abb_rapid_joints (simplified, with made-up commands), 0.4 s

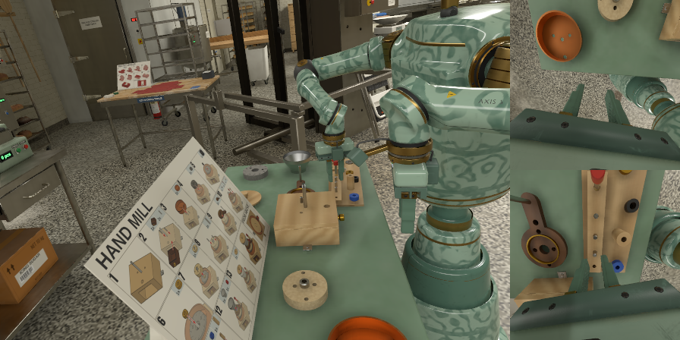R joints 86 35 -109 128 -139 91 -17, 312 -123 75, 0 0 -100, -100 5 0, 23. L joints 111 84 -105 132 127 -110 60, 328 356 219, -1 0 -100, -38 -92 0, 40. Torso joints 378. Base. Camera 604 870 598, -4 -91 -41, -98 10 -14
T_ROB_R: MoveAbsJ [85.7,35.4,-109.3,128.2,-139.1,90.8,-17.0], v10, fine, tool0;
T_ROB_R: g_MoveTo 22.6;
T_ROB_L: MoveAbsJ [111.0,83.9,-104.5,131.9,127.5,-109.7,60.5], v10, fine, tool0;
T_ROB_L: g_MoveTo 39.7;
Set_torso [377.7];
Set_base [0.0,0.0,0.0];

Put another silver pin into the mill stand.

T_ROB_R: MoveAbsJ [84.8,35.9,-109.3,127.4,-139.0,89.6,-17.7], v10, fine, tool0;
Set_base [0.3,0.2,0.0];
